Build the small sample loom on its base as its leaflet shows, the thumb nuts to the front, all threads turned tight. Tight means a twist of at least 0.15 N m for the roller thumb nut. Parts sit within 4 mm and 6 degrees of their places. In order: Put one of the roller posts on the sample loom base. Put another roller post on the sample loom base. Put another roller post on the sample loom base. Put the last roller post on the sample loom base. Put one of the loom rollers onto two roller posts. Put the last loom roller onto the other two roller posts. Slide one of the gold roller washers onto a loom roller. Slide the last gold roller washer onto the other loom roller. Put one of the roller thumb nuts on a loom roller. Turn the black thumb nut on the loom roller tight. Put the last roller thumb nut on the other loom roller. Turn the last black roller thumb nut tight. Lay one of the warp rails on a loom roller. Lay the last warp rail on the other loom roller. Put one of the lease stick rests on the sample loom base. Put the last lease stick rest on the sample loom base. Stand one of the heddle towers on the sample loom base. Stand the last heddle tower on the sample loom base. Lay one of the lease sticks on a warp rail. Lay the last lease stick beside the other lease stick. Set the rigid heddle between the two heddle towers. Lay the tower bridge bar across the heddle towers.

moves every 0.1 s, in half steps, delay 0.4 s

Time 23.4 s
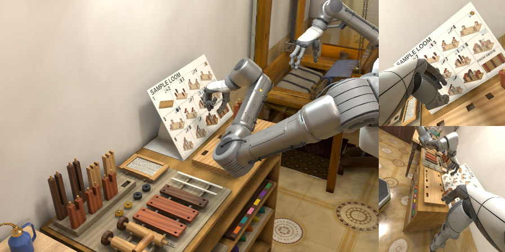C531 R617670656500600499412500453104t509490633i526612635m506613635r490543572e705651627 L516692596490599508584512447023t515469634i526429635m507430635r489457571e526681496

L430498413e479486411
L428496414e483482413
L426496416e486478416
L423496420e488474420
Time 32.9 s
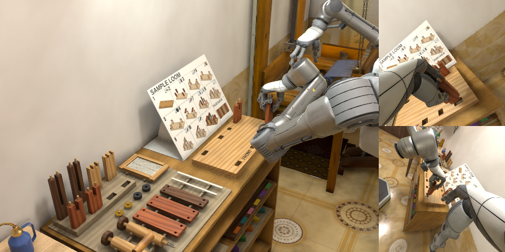C531 R617670656500600499412500453104t509490633i526612635m506613635r490543572e705651627 L575702617493600505585509448011t516464634i526437635m507437635r489453560e561686529

L498506498t499483494
L498508498t499483494
L500512498t499483494
L500516498t498483494
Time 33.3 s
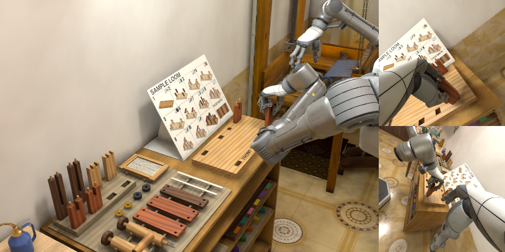C531 R617670656500600499412500453104t509490633i526612635m506613635r490543572e705651627 L575706617493600505584509447011t516464634i526437635m507437635r489453560e561688527

L500516498t498483494
L500518496t498483494
L500514496t498483494
Lt498483494
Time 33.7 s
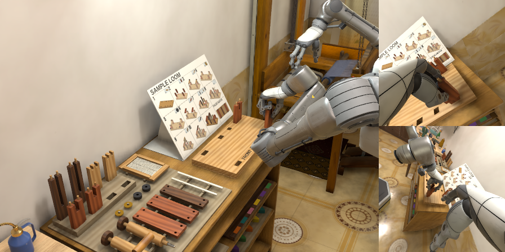C531 R617670656500600499412500453104t509490633i526612635m506613635r490543572e705651627 L575709617493600505584509447011t516464634i526437635m507437635r489453560e561689526

Lt498483494
L500500498t498483495
Lt498483495
Lt499491498i499504499m500504499
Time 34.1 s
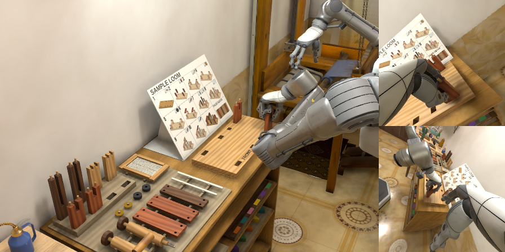C531 R617670656500600499412500453104t509490633i526612635m506613635r490543572e705651627 L575712617493600505584509447011t516464634i526437635m507437635r489453560e562690525

L500500498500500502500t500500499i500501500m500501500
Lt500501500i500499500m500499500
hold
L498486498t500501500i500499500m500499500
L499460496i500498500m500499500e492484513
L499436494t499504500i500495500m500495500e489476521
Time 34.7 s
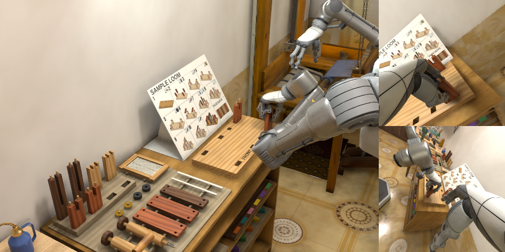C531 R617670656500600499412500453104t509490633i526612635m506613635r490543572e705651627 L575712617492600505584510447013t516465634i526436636m508436636r489453560e562690525

L497424492500500498500i500495500m500494500r500502505e489474523
L483426478t500502500r500503507
L461434457500500500500r500503507e514520484
L435452438m499500500r500501506e533550460
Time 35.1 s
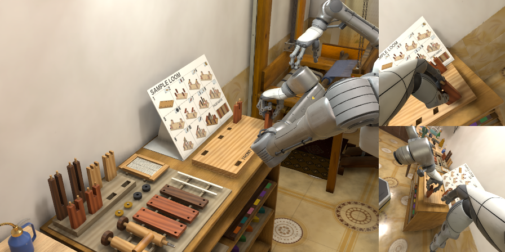C531 R617670656500600499412500453104t509490633i526612635m506613635r490543572e705651627 L575705617492600506584510447017t516467634i526433636m507434635r489453560e560687527

L418478427e505546446
L408494426r500500503e463528439
L406498430e447516437
L408498430e446510435
